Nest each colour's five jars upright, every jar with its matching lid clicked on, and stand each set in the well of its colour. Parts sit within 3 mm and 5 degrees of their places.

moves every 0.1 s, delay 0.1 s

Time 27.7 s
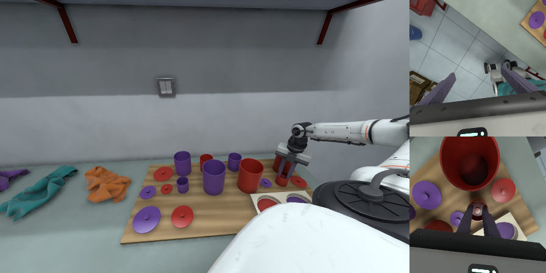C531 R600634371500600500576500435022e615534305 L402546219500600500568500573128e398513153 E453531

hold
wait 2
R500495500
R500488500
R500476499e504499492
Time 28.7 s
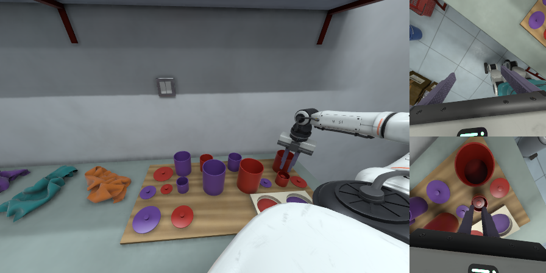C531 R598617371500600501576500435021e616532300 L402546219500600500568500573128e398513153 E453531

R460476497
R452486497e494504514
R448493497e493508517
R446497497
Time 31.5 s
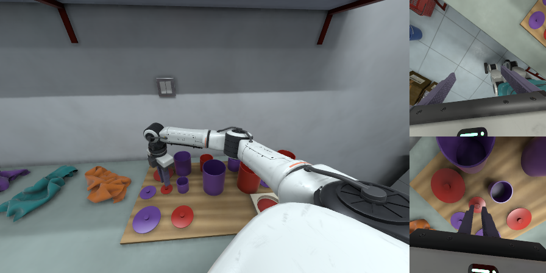C531 R456632362500600500573499432021e529563343 L402547219500600500568500573128e398513152 E453531

R500503500
hold
hold
R500503501500500500511
R500507500
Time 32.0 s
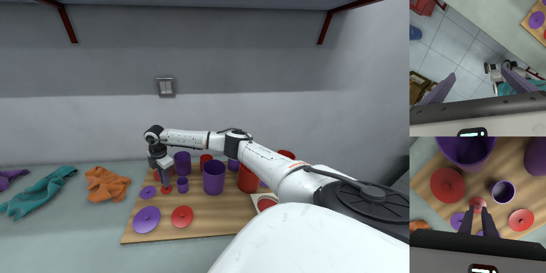C531 R456633362500600500574500432021e529564343 L402547219500600500568500573128e398513153 E453531

R500512500
R500516500
R500514500
R500509500
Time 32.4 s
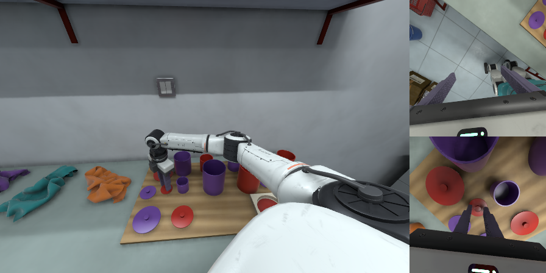C531 R456639362500600500574500432032e528566342 L402547219500600500568500573128e398513152 E453531

R500504500
hold
R500500500
hold
R500500500500500500468
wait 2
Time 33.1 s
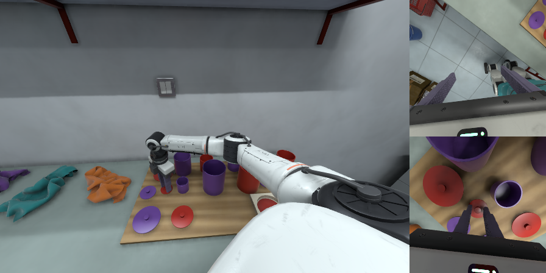C531 R456640362500600500574500432032e528567342 L402547219500600500568500573128e398513152 E453531

hold
hold
hold
R500499500
R500495500
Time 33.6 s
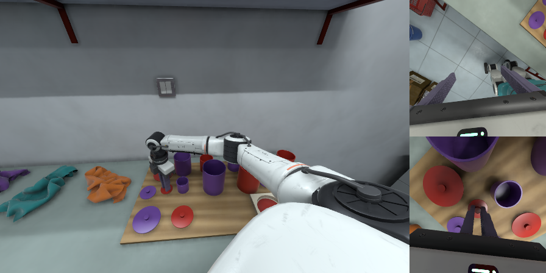C531 R456640362500600500574500432016e528567342 L402547219500600500568500573128e398513152 E453531

R500488500
R501477501
R503468501
R510462501
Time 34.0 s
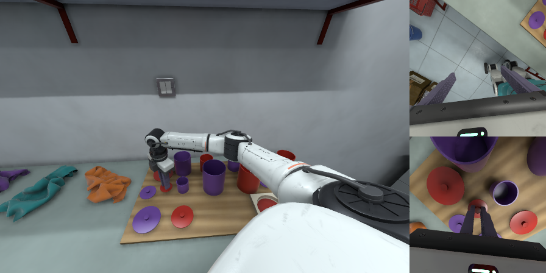C531 R456635362500600500574500432016e529565343 L402547219500600500568500573128e398513152 E453531

R519461501
R530464502
R538468502
R543471503
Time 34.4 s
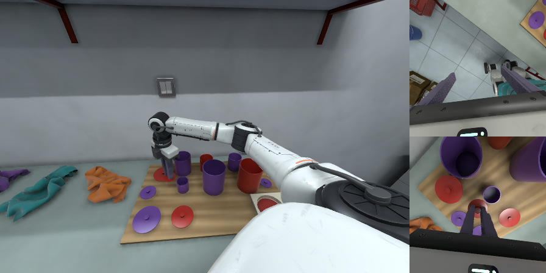C531 R464618363499600501574501432016e538558346 L402547219500600500568500573128e398513153 E453531

R544473503499501499500
R546478503
R548482504
R550489504
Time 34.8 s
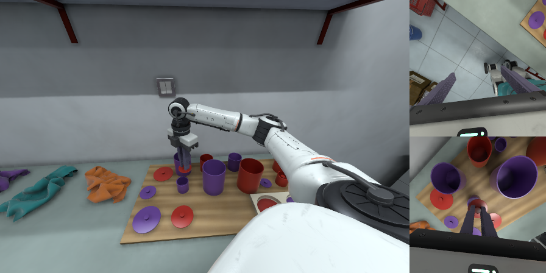C531 R483607364500600500573501432016e555554346 L402547219500600500568500573128e398513153 E453531

R551494503
R552498504
R552500504
R552500504
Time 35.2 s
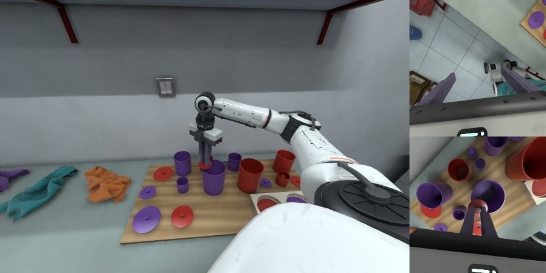C531 R508603366500600500573500432016e581549339 L402547219500600500568500573128e398513152 E453531

R552500504
R553500504
R553500504
R552500504
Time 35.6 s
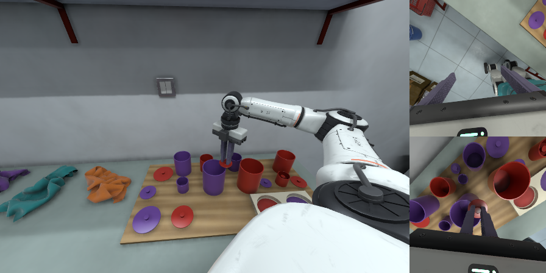C531 R529603367500600500573500432016e594544331 L402547219500600500568500573128e398513152 E453531

R552500504
R553500503e525487470
R553500503e522491471
R552500504500501500500
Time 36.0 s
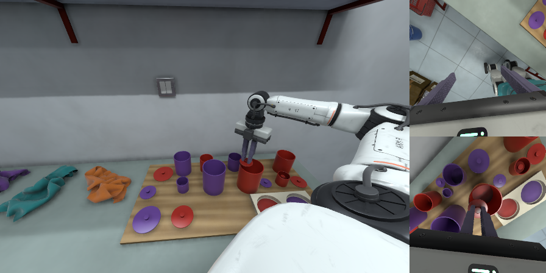C531 R552603368500600500573500432016e607536317 L402546219500600500568500573128e398513153 E453531

R552501504
R551505504
R549509504
R547516504
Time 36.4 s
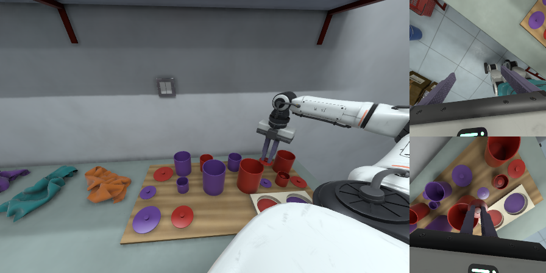C531 R577605370499600500573500431016e615532304 L402547219500600500568500573128e398513152 E453531

R543523503
R538526503
R532524503
R523518502e502505497
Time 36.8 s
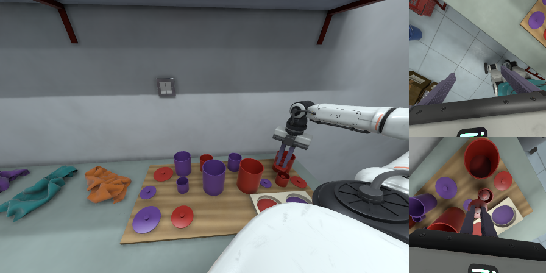C531 R593614371499600499572500431016e616532301 L402547219500600500568500573128e398513152 E453531

R514511501
R507505500
hold
R500500500
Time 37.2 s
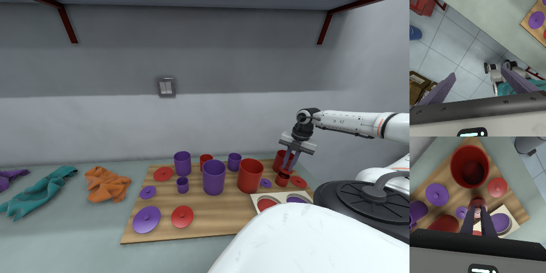C531 R601619371500600500572500431016e617533300 L402547219500600500568500573128e398513152 E453531

hold
R500502500
R500513500
R500523500
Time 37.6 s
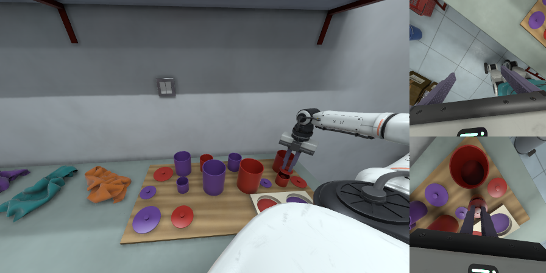C531 R601620371500600500572500431016e617533300 L402547219500600500568500573128e398513153 E453531

R500520501
R499512500
R499509500
R500510500
